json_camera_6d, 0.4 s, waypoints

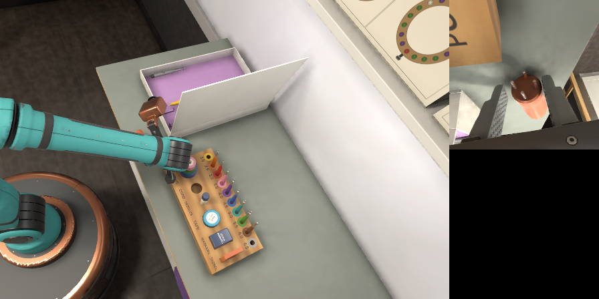R -241 -2 1033, -49 -6 87, -79 46 -41, 41. Camera 1743, 18 -46 -87
{"arm": {"position": [-0.241, -0.002, 1.033], "rotation": [0.379, 0.883, 0.276, -0.787, 0.464, -0.407], "gripper": 0.041}}

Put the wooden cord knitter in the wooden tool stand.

{"arm": {"position": [-0.241, -0.002, 1.033], "rotation": [0.379, 0.884, 0.274, -0.787, 0.464, -0.407], "gripper": 0.030}}
